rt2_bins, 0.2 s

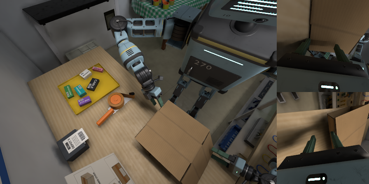R 384 -156 128, 7 59 -80, 11 80 60, 50. L 430 225 50, -12 -88 -46, -5 -46 89, 80. Base. Camera 709 -77 782, -43 -29 -85, -56 83 0

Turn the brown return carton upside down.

0 129 141 131 161 125 128 111 128 128 128 128 128 128 70 128 128 128
